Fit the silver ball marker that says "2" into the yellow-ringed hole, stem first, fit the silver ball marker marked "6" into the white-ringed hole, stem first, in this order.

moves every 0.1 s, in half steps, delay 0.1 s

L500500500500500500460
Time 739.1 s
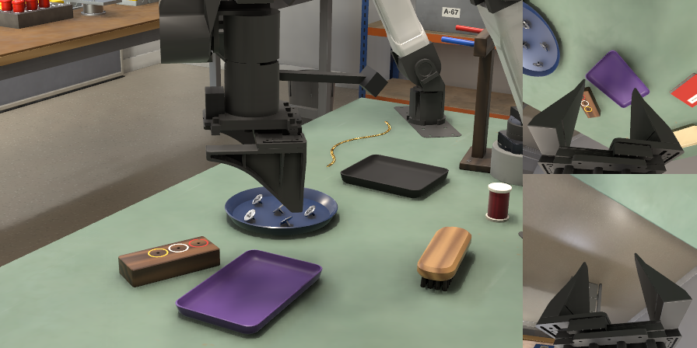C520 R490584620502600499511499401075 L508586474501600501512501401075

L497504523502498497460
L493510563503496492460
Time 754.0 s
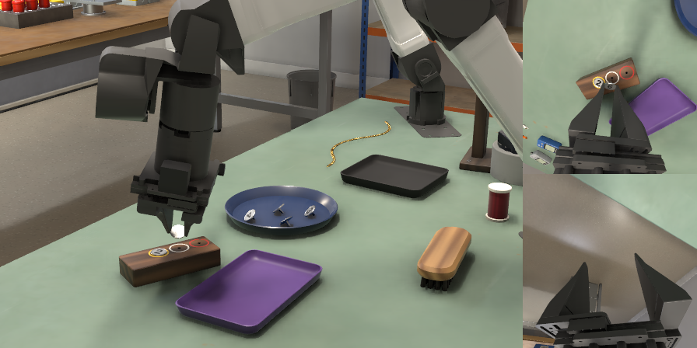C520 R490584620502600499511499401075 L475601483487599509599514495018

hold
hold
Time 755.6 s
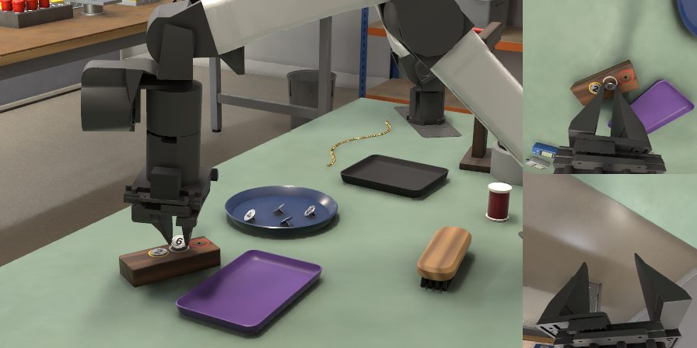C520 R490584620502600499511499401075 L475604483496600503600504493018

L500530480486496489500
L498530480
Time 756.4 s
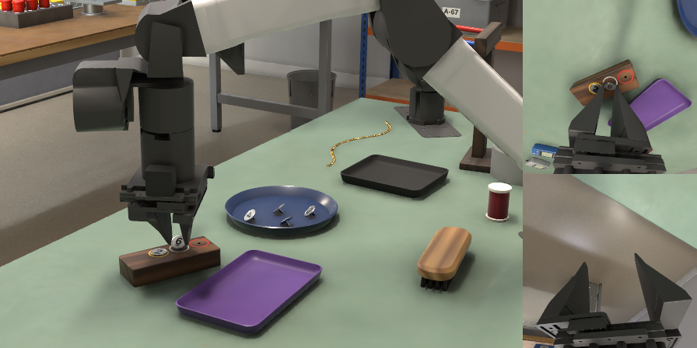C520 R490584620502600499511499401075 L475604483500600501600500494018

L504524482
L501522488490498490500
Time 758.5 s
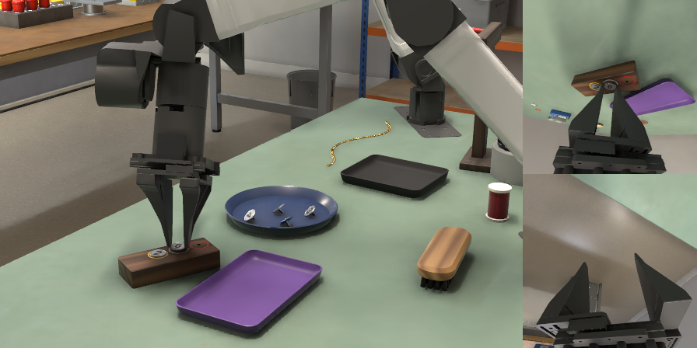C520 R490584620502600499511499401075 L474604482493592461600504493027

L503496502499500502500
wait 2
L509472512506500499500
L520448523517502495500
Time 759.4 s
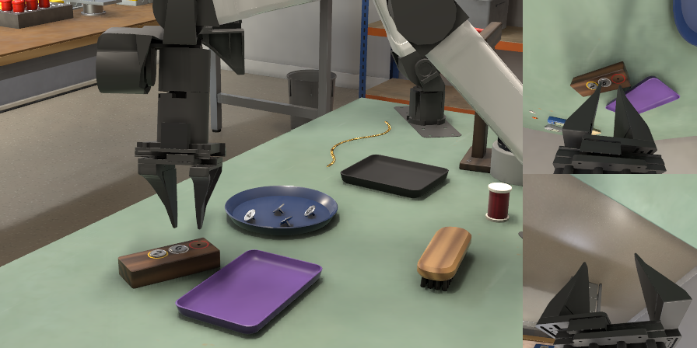C520 R490584620502600499511499401075 L478598487498597477600500493027

L547384537567504502500
L541420525544504502500
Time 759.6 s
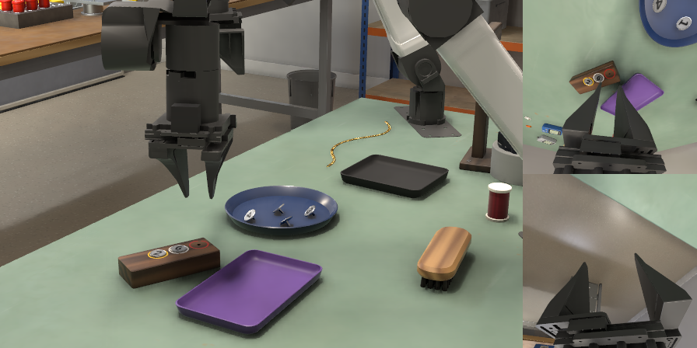C520 R490584620502600499511499401075 L481589489499600495600501494027

L535454520526504500500
hold
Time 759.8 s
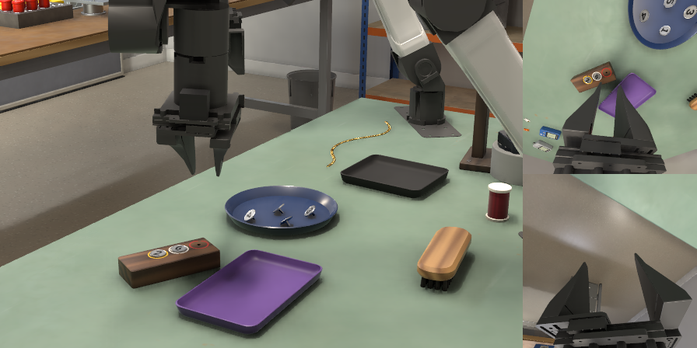C520 R490584620502600499511499401075 L483584490497600505600503494027

hold
L511488509506502499500
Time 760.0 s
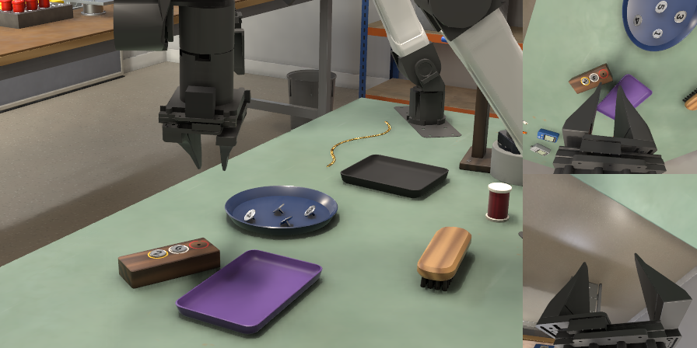C520 R490584620502600499511499401075 L485583490498600508600502494027

L509486507
hold
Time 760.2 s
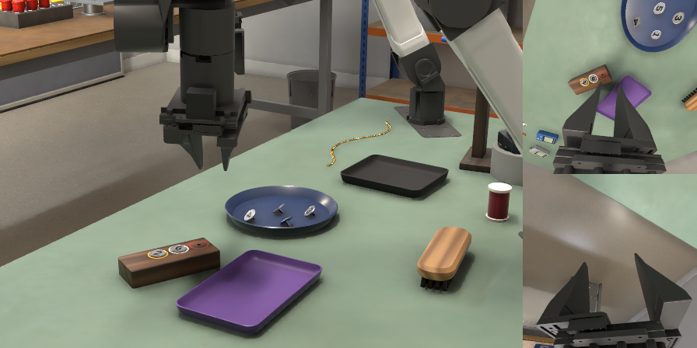C520 R490584620502600499511499401075 L485583491499600508600502494027

L509486505
hold
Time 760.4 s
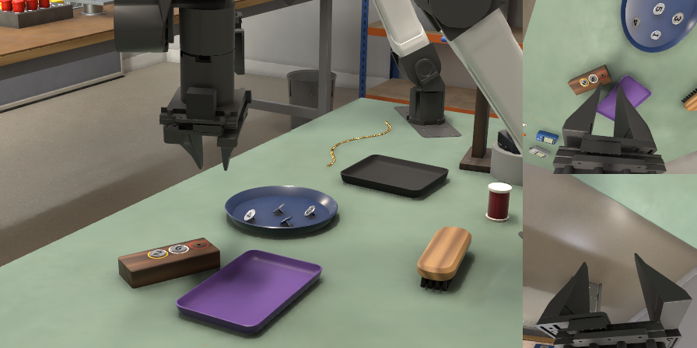C520 R490584620502600499511499401075 L485583491499600509600502494027

hold
hold
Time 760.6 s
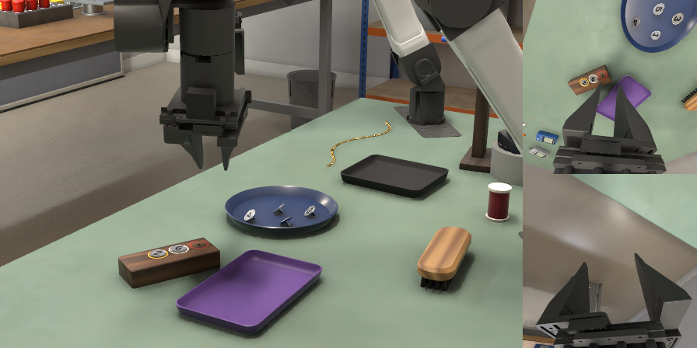C520 R490584620502600499511499401075 L485583491499600509600502494027

hold
hold
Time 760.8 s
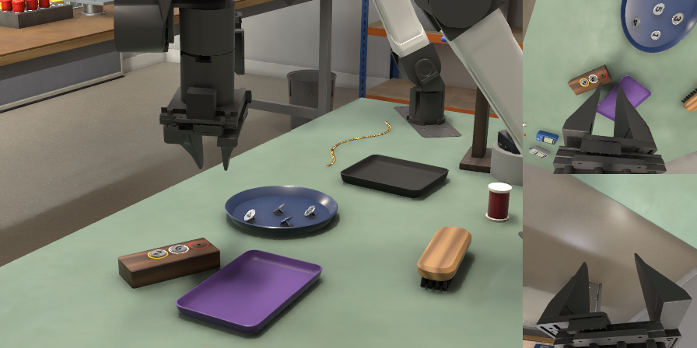C520 R490584620502600499511499401075 L485583491499600509600502494027

done
